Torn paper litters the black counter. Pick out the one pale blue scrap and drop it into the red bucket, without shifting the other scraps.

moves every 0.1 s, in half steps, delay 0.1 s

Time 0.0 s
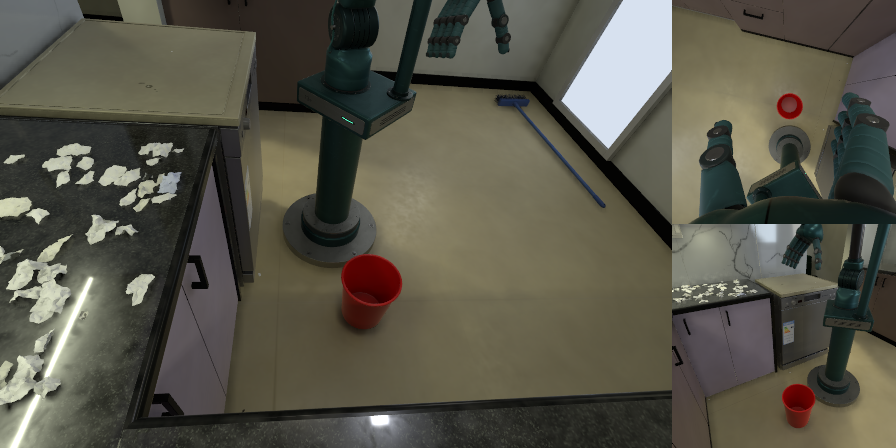C547 R574566433513593465405502469126t500424645i535574647m512574647r488574647l465574647

hold
Ri500503499l500503499
Ri500511495l500511495
Ri500517491l500517491
Ri500521487l500521487
Ri500517489l500517489
Ri500511492l500511492
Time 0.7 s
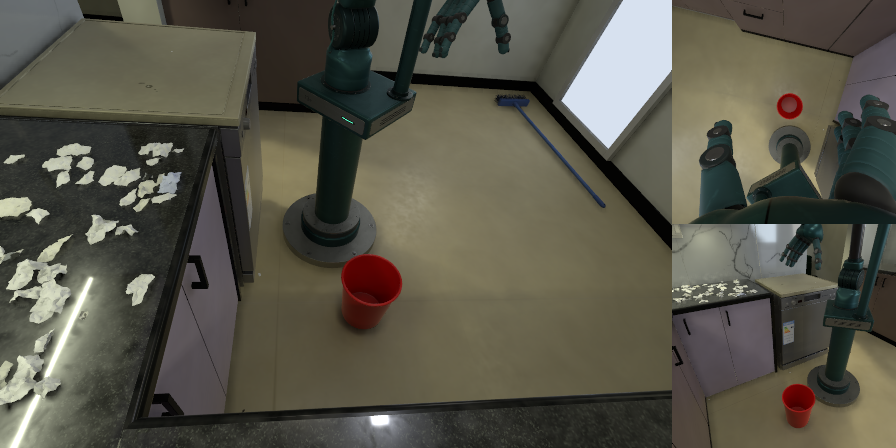C547 R574566433513593465405502469126t500424644i535595635m512574647r488574647l465595635

Ri500507494l500507494
hold
hold
R490502498497496503500t500504500m500496500r500496500
R475504493493488505500t500507500m500493500r500493500
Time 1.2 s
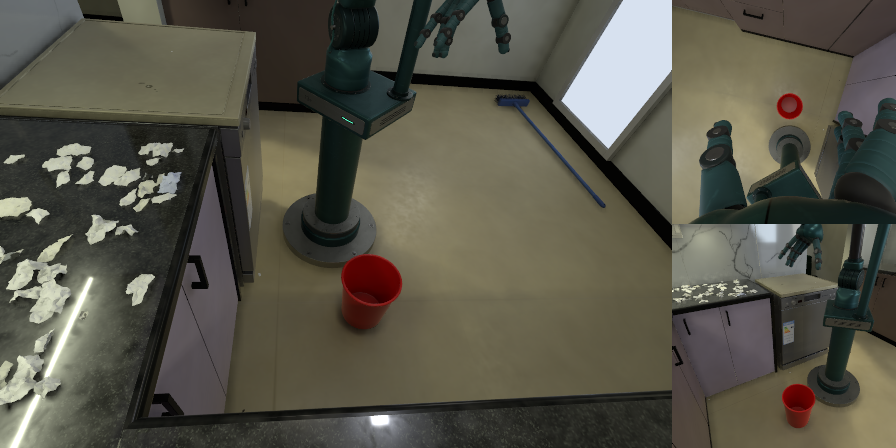C547 R574566432513593465405501468126t500425645i535602629m512573647r488573647l465602629

R452508486488478512500t500510500m500490500r500490500
R425514479480466520500t500510499m500490499r500490499
R403520473475456528500t500510499m500490499r500490499
R388522469474448536500t500508500m500490500r500490500
R381522468476446539500t500507500m500490500r500490500
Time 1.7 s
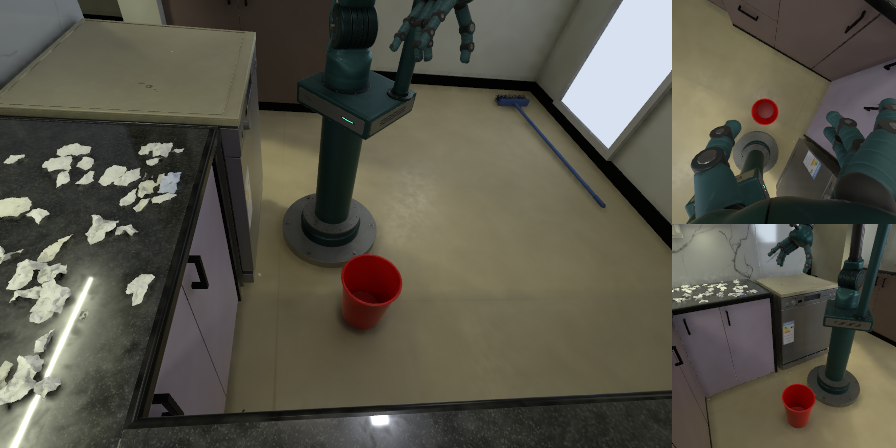C547 R554570427508588453422477442101t500438645i535602629m512557646r488557646l465602629

R377522469479446542500t500506499m500489500r500489500
R375524470483446545500t500507499m500488497r500488497
R374524468485448546500t500508500m500488493r500488493
R375522466488448547500t500509500m500489489r500489489
R375522466491450550500t500510499m500490487r500490487
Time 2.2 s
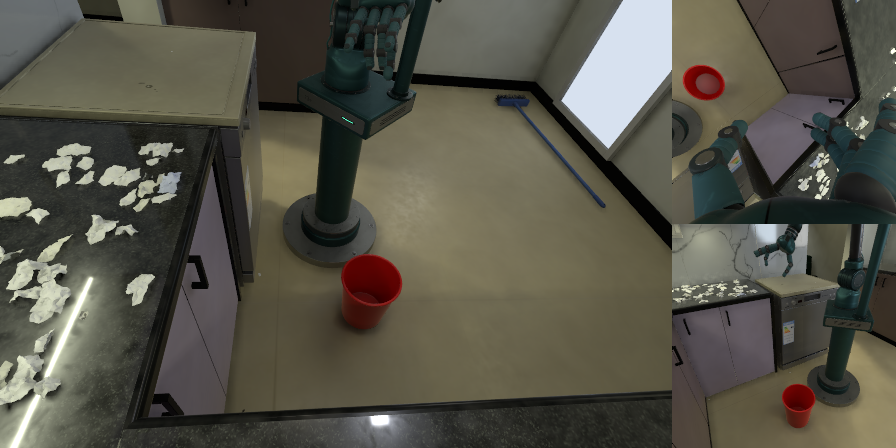C547 R523575418501582443470446421074t500446645i535602629m512538640r488538640l465602629

R377524465497450552500t500511496m500490491r500490491
R377524465499450553500t500511492m500496495r500496495
R379522464504452553500t500510489m500497498r500497498
R379522464507452556500t500510487m500497499r500497499
R379522464511452554500t500509490
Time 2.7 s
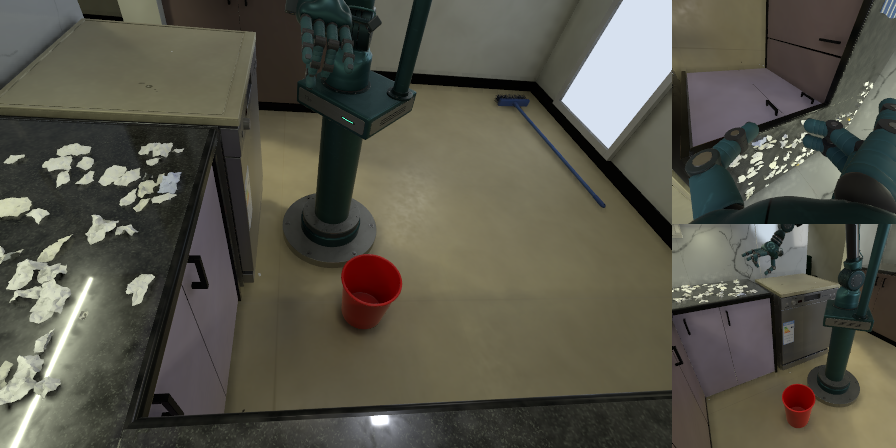C547 R491581409489581442532448421048t500463635i535602629m512529630r488529630l465602629

R377522465513452553500t500506497m500499500r500499500
R375522466518450551500t500501503i500498502m500496499r500496499l500498502
R377524465524450549500t500496502i500501500m500499500r500499500l500501500
R379528464529450542500t500500498
R383534464537448534500t500503497
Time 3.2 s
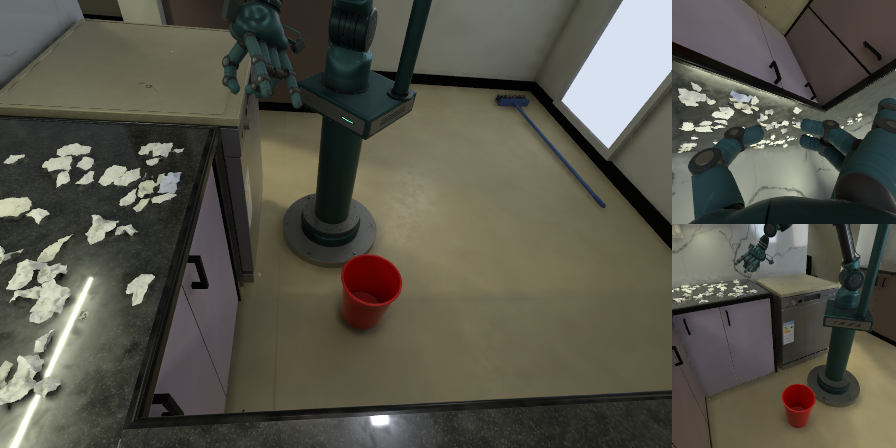C547 R460587401479584450578484440042t500466631i535603629m512526630r488526630l465603629

R391546467543448527500
R400560468548448520500
R417568471549450511500t500503499
R430574474550452504500t500502500
R445570480547458501500
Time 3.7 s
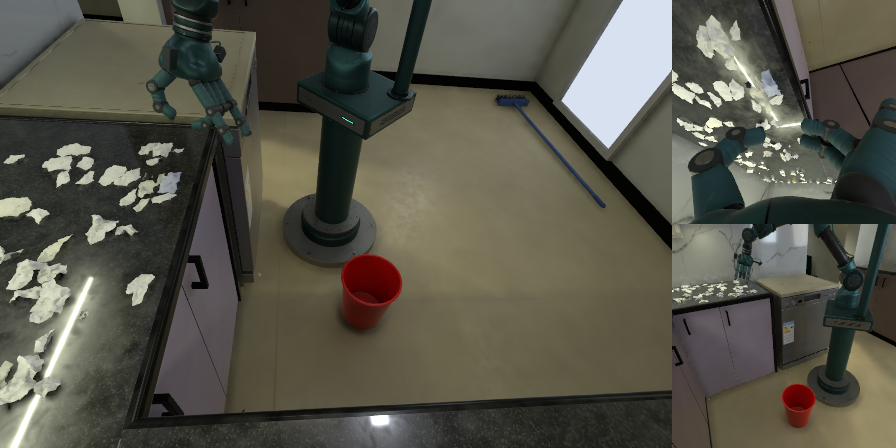C547 R437602394483596478597513482038t500470628i535603629m512526630r488526630l465603629

R458566484539464500500
R471550489530472498500
R482536493521482497500
R492518497511490500500
R499508498504496500500
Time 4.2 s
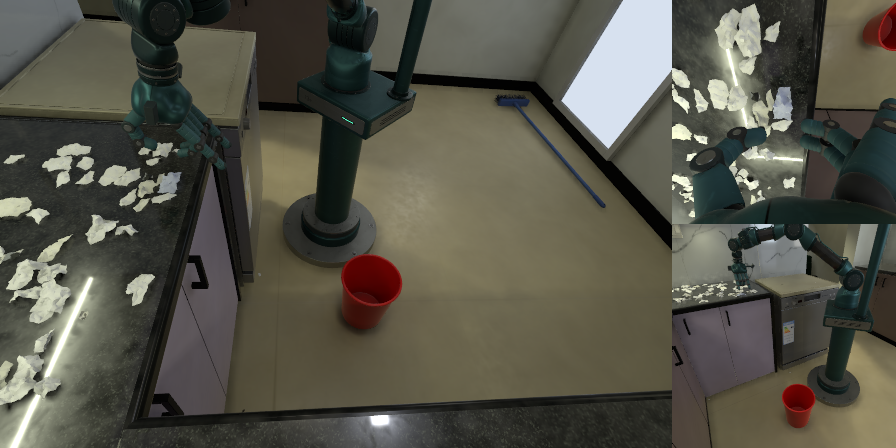C547 R430614392488599499599512507038t500471628i535603629m512526630r488526630l465603629

hold
hold
hold
R497508499500502500500
R496520500
R491534500500504500500
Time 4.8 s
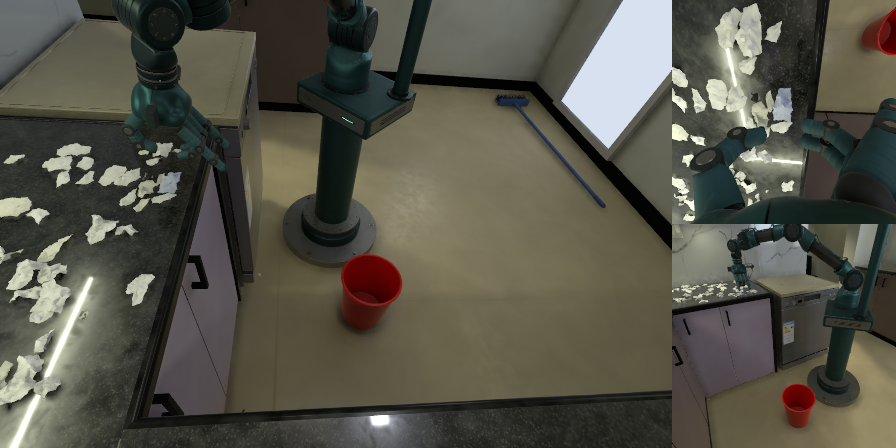C547 R429615391488599499599512506038t500471628i535603629m512526630r488526630l465603629

R489542500500504500500
R488548499500504500500
R488544499500504500500
R491534500
R494522501498502501500
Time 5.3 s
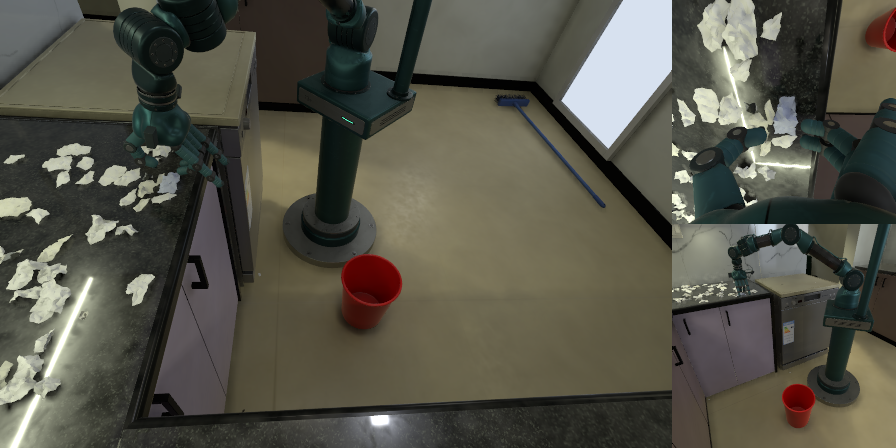C547 R427625391488599500599512503038t500471628i535603629m512526630r488526630l465603629

R498512501500502500500
hold
hold
hold
R500500500
R498504501
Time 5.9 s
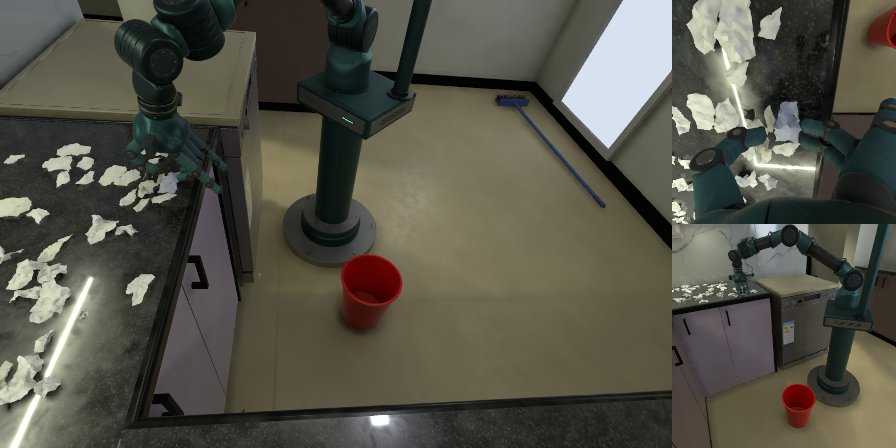C547 R426628391488599500599512502038t500471628i535603629m512526630r488526630l465603629

R498508501
R498510501
R500512500
R500512500
R500512500
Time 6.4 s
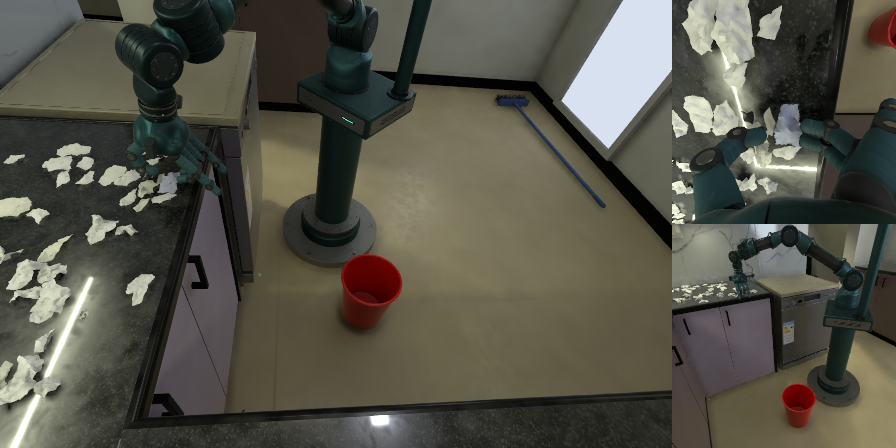C547 R426630391488599500599512502038t500471628i535603629m512526630r488526630l465603629

R500512500
R500512500
R500512500
R500500500
Rm500501501r500501501
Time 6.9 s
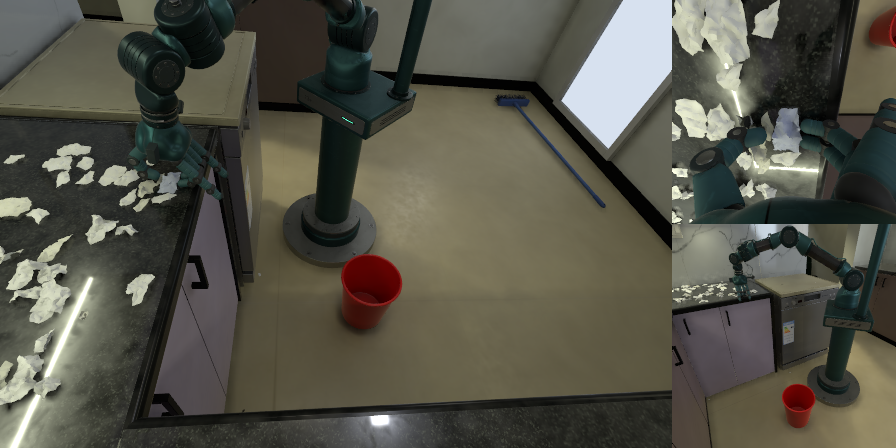C547 R426632391488599500599512502037t500471628i535603629m512526630r488526630l465603629

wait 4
Rt500501500
R500502500t500505499m500496500r500496500
Rt500505500m500495500r500495500
Rt500505500
R500502500m500495500r500495500
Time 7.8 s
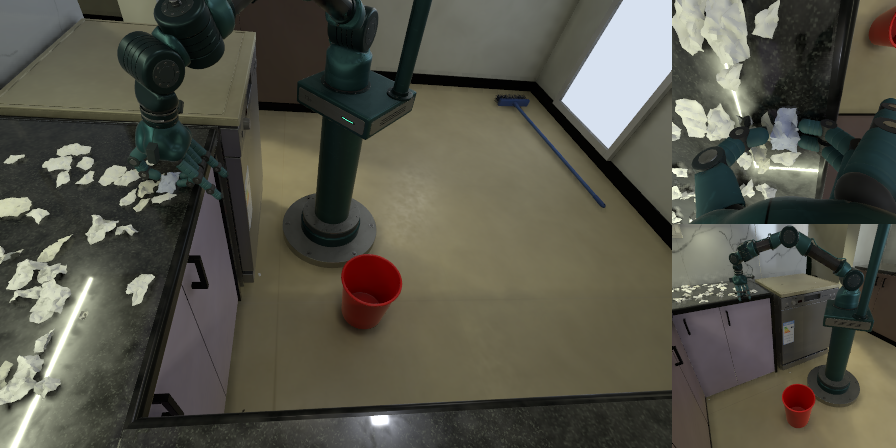C547 R426632391488599500599512502030t500474628i535603629m512522630r488522630l465603629

Rt500503500m500495501r500496501
Rt500503500r500496501
Rt500504499m500495500r500495500
Rt500504499m500495500r500495500
Rt500504500m500495500r500495500
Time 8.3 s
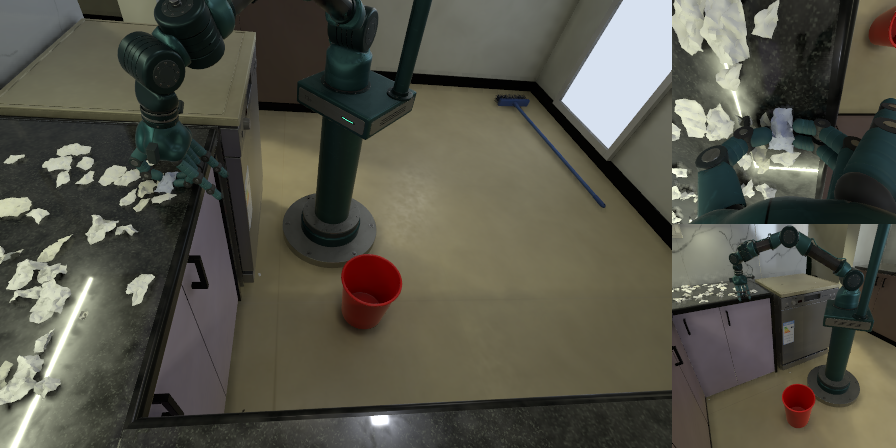C547 R426632391488599500599512502020t500478629i535603629m512516631r488516630l465603629

Rt500504500m500495500r500495500
Rt500504500m500495500r500495500
Rt500505499m500495500r500495500
Rt500505499m500495500r500495500
Rt500505499m500495500r500495500
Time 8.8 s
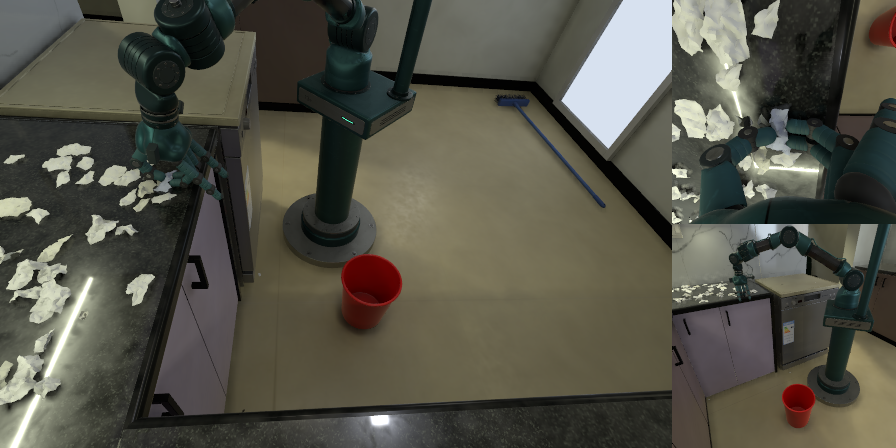C547 R426632391488599500599512502008t500483629i535603629m512509631r488509631l465603629

Rt500505500m500495500r500495500
Rt500505500m500495500r500495500
Rt500505500m500495500r500495500
Rt500506500m500496500r500495500
hold
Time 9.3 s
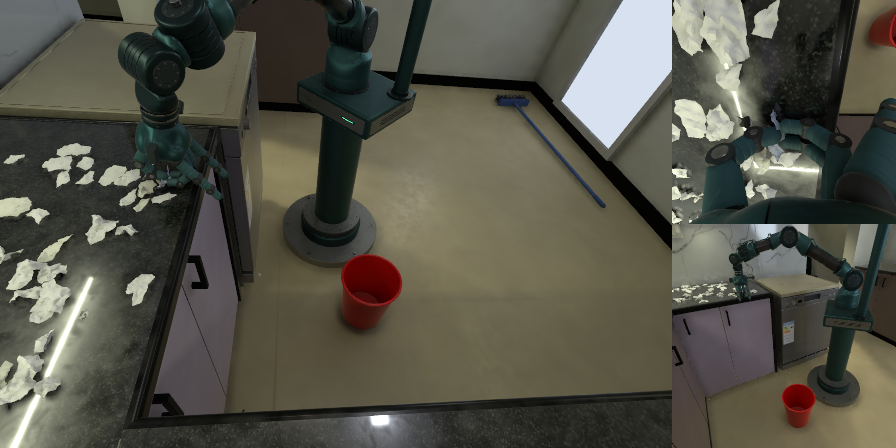C547 R426632391488599500599512502000t500488629i535603629m512503631r488503631l465603629

R500496500t500501499m500499499r500499499
R500492500t500503498i500497502m500497498r500497498l500497502
R500480500i500496504l500496504
R500472500i500494505l500494505
R500454500t500503498i500494505l500494505
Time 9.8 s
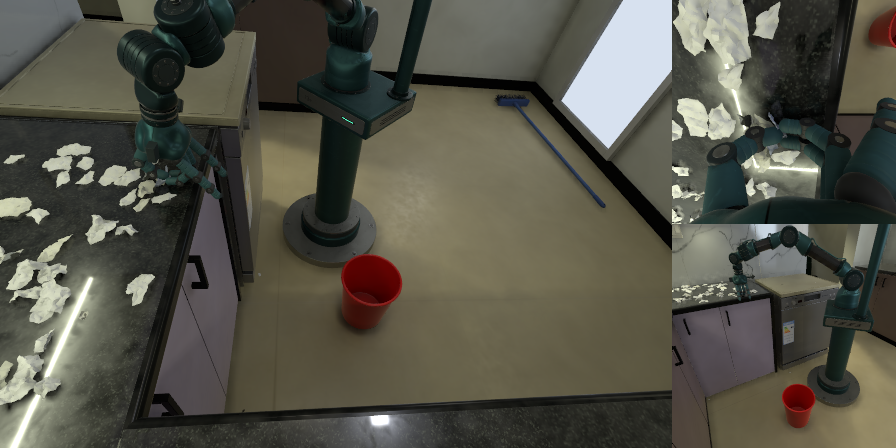C547 R426631392488599500599512502000t500489630i535601630m512503631r488503632l465601630

R500438500
R500420500i500494505l500494505
R500400500
R500388500
R500376500
R500372500
hold
R500370500
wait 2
R500500500500500500500
hold
Ri500494505l500494505
Ri500496503l500496503
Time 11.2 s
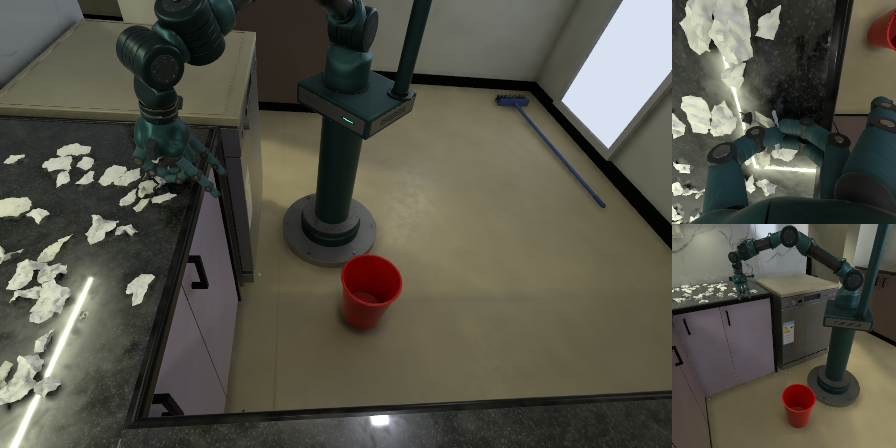C547 R426630392488599501599512503000t500490629i535596635m512502631r488501631l465596635

hold
Rm500497499
Ri500499501l500499501
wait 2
Ri500500499l500500499
R500494500i500501499l500501499
R500488500i500500499l500500499
R500480500i500499500l500499500
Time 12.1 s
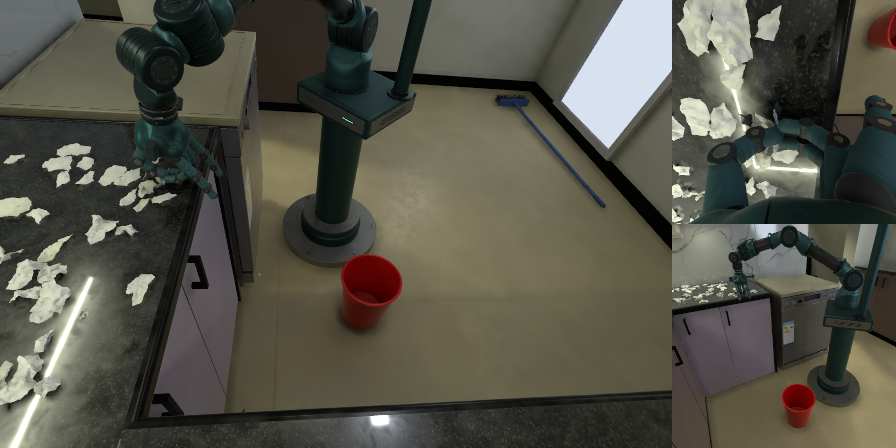C547 R426630392488599501599512502000t500490629i535594636m512502631r488501630l465594636

R500478500i500499501l500499501
R500476500
R500476500
R500480500
R500484500
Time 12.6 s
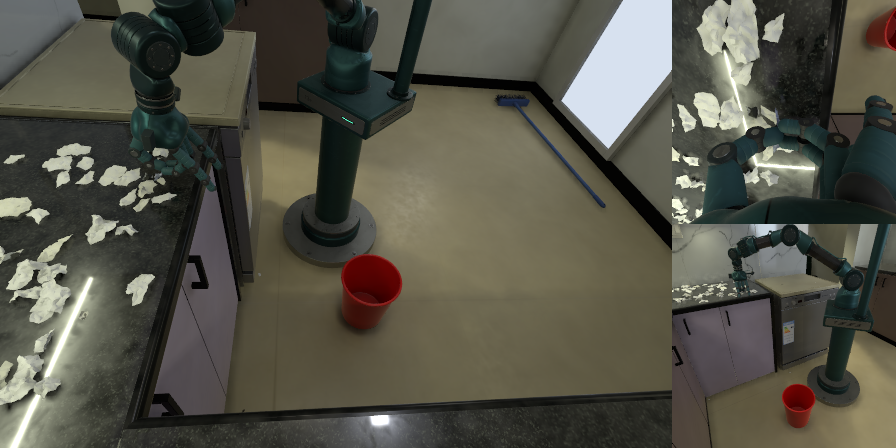C547 R426624392488599501599512502000t500490629i535593637m512502631r488501630l465593637

hold
hold
R500500500
hold
hold
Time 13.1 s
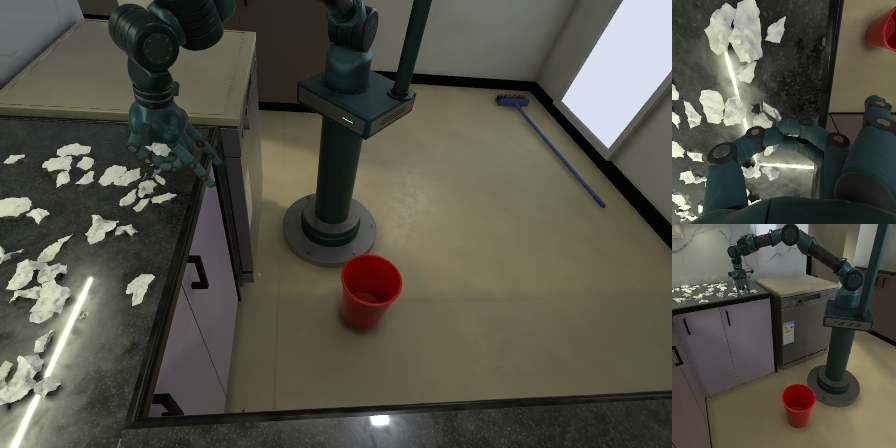C547 R426622392488599501599512502000t500490629i535593637m512502631r488500630l465593637

hold
R511498504496504502500
R524496509488508503500
R546488519477514503500
R565486528468520501500
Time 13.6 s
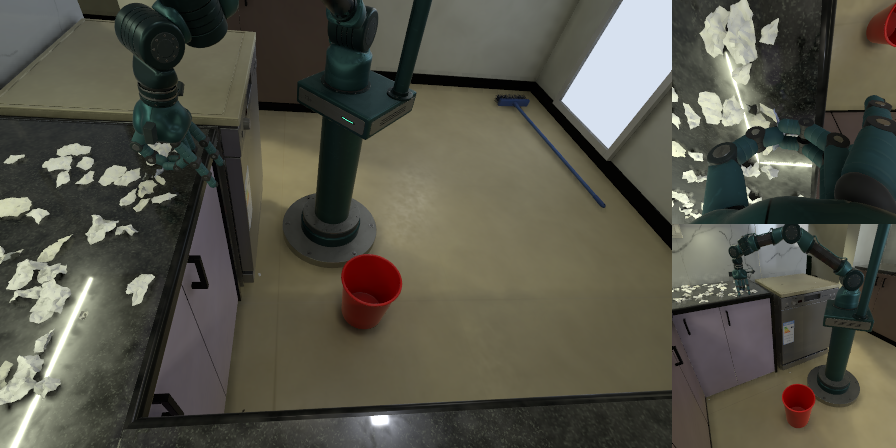C547 R429622393487599496599513498000t500490629i535593637m512502631r488501630l465593637

R583482535461526500500
R594482539458530499500
R607478544456534495500
R615478547454534490500
R623484550454536485500
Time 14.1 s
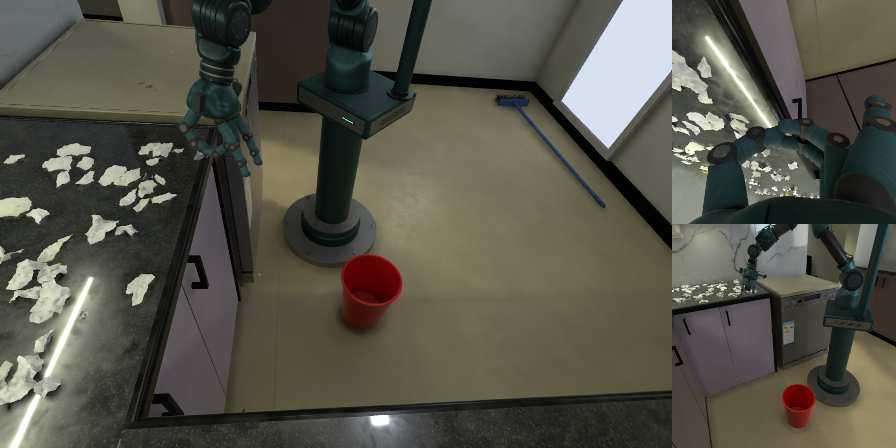C547 R452617401482592466595507469000t500490629i535593637m512501631r488501630l465593637

R628492553459536481500
R626506552468536477500
R627522551474536472500
R621544547481536467500
R616562545486534463500
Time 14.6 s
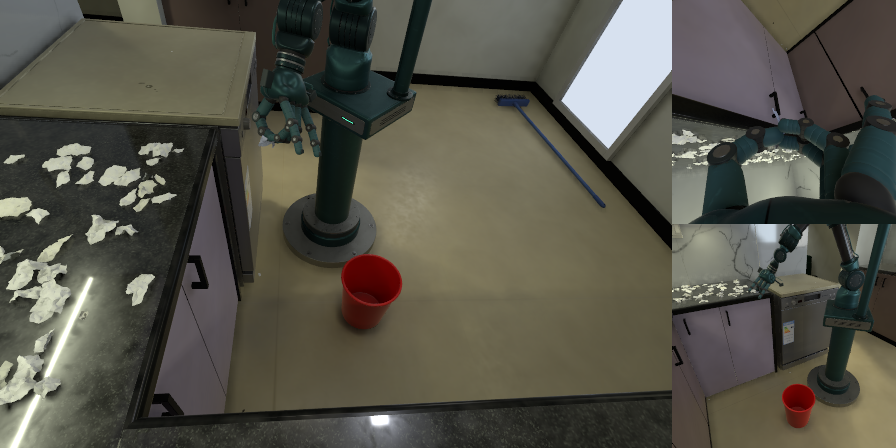C547 R484618414483582445579477442000t500490629i535593637m512501631r488501630l465593637

R605582539491534460500
R595594537494534461500
R587604534496534462500
R582608532498532461500
R580612528500534461500
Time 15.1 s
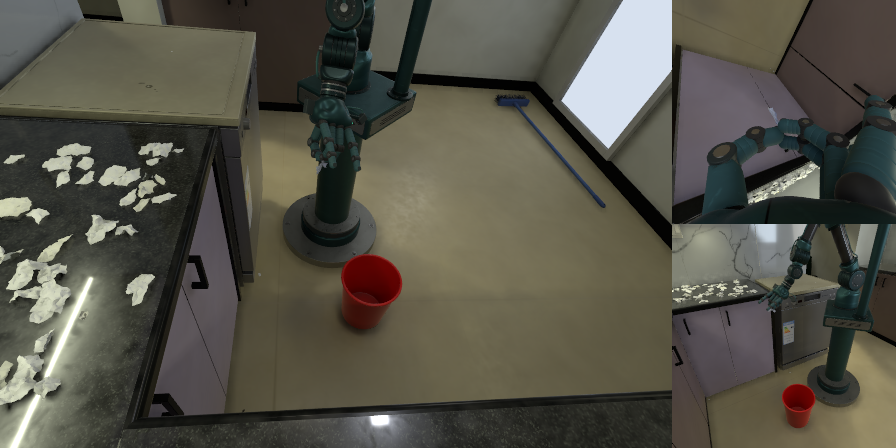C547 R509640423493582443546452426000t500490629i535593637m512501631r488501630l465593637

R579612526500534461500
R580612523503534462500
R580614523503536463500
R580612522503536463500
R580612522504536465500
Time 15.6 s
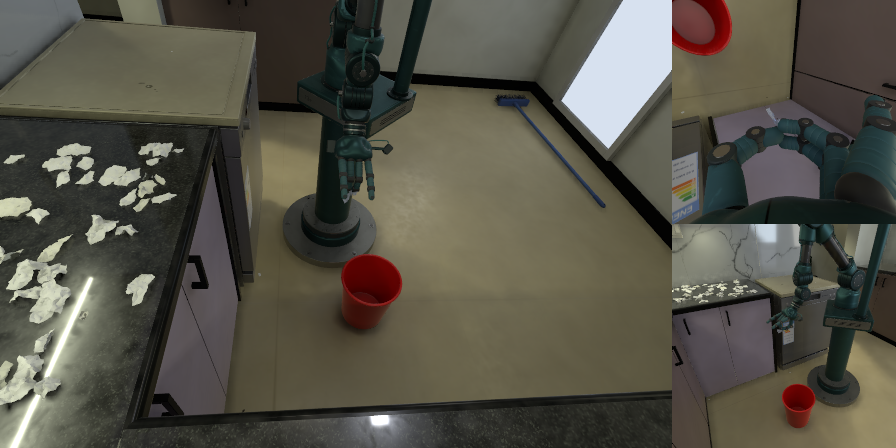C547 R530669429503583444504444417000t500490629i535593637m512501631r488501630l465593637

R580614522504536465500
R579614524505536467500
R573616527505536467500
R567620527505536467500
R560624526505536467500
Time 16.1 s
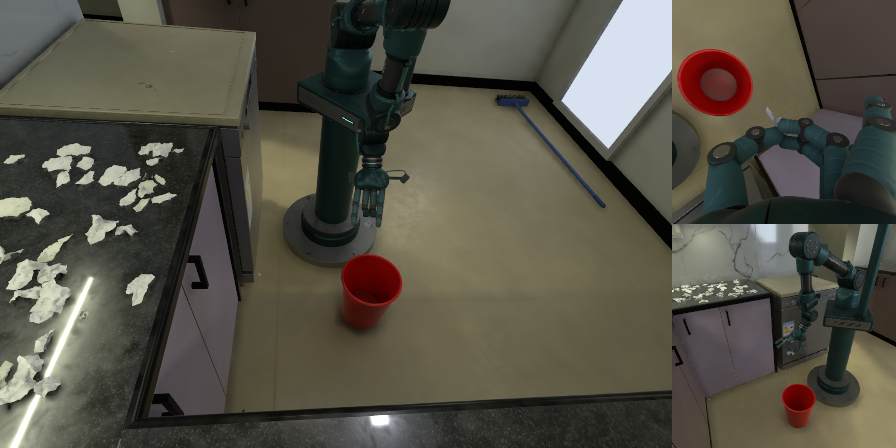C547 R549698435510583446462453420000t500490629i535593637m512501631r488501630l465593637

R553626527506538469500
R545630528509538470500
R537632525509538470500
R529634520509536470500
R524634515509536470500
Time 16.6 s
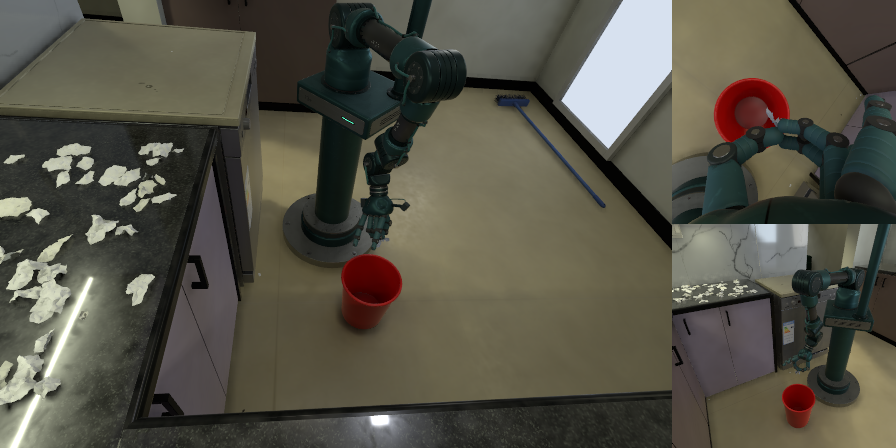C547 R561731441515584447428472436000t500490629i535593637m512501631r488501630l465593637

R517628510508534473500
R511620506508532474500
R506604504508528479500
R503586501507524482500
R501562502505516487500
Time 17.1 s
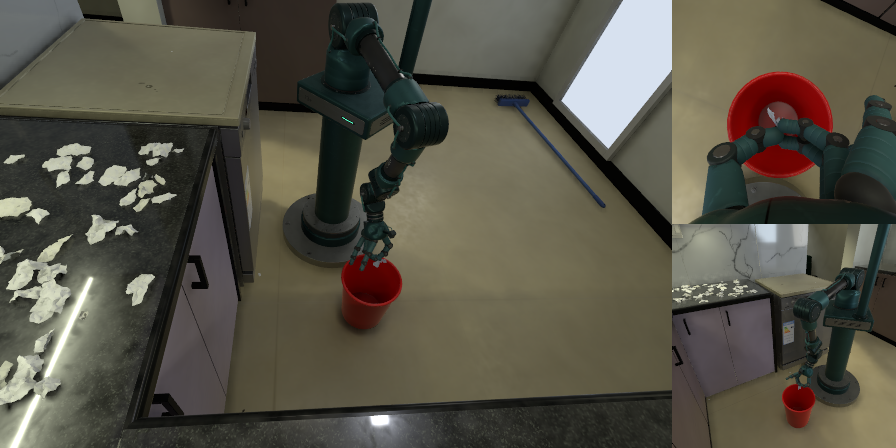C547 R565761443519584448409494458000t500490629i535593637m512501631r488501630l465593637

R500540500503512492500
R500520500
hold
hold
hold
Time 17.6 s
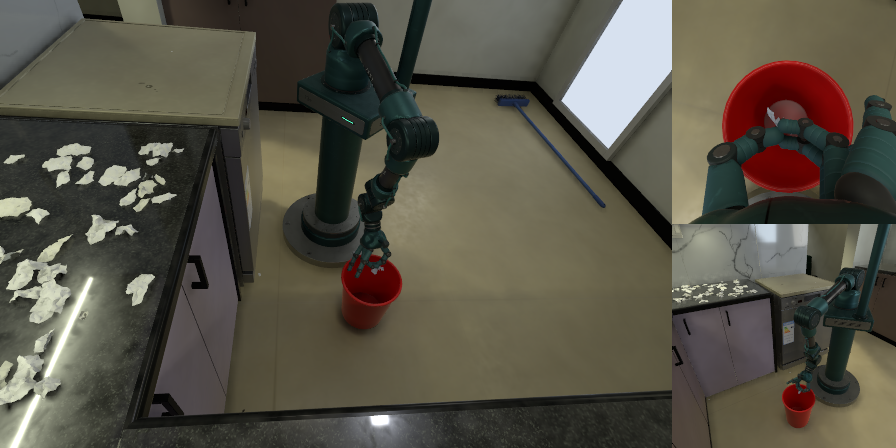C547 R565768443519584448406499465000t500490629i535593637m512501631r488501630l465593637

R500498500t500500501m500501501r500502502
Rt500482515i500504497m500521514r500522515l500504497
R500498500t500454520i500508494m500553520r500549521l500508494
R500498500t500440514i500509493m500564513r500562513l500509493
R500496500t500447504m500548502r500548502
Rm500528496r500528496
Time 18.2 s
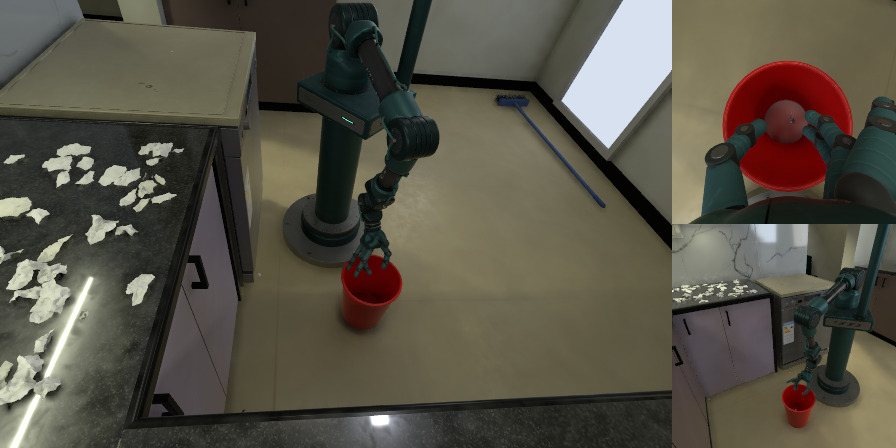C547 R565768443519584448406499465085t500450649i535601631m512555651r488552651l465601631

R500496500m500513496r500515496
R500492500t500492497r500508498
R500484500
R500474500
R500458500
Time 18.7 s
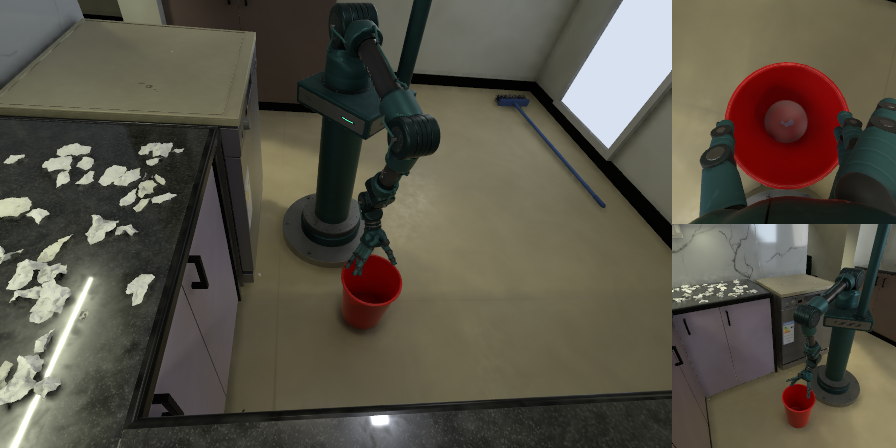C547 R564765443519584448406499465126t500426645i535602630m512573646r488574647l465602630

R500444500t500498499
R500430500
R500418500
R502412499
R500410500
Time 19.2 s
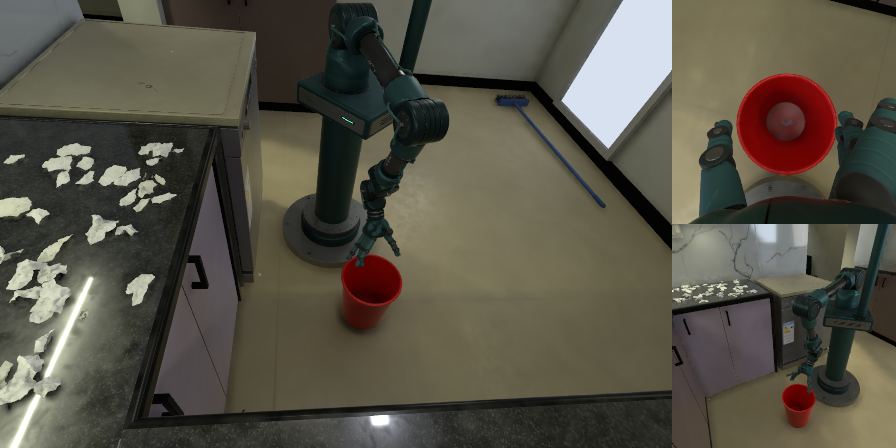C547 R564749443519584448406499465126t500424645i535602630m512574646r488574647l465602630

R500414500
R500420500
R502430499
R500440500
R500456500
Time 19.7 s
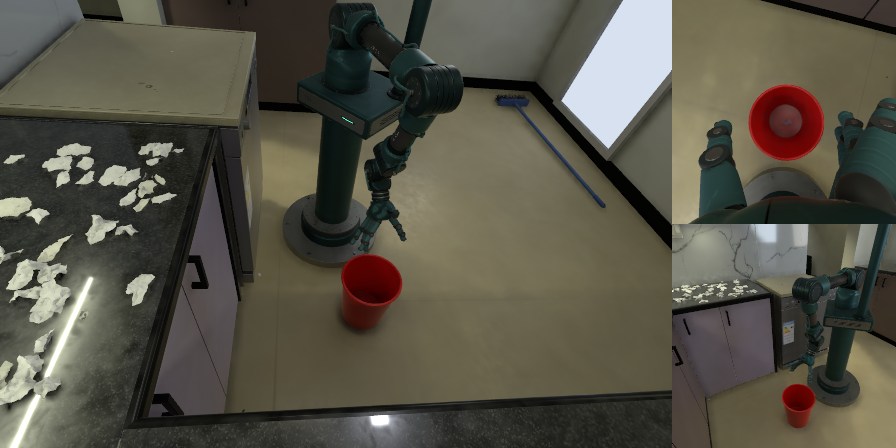C547 R565729443519584448406499465126t500424645i535602630m512574646r488574647l465602630

R500472500
R500488500
hold
hold
R494486496
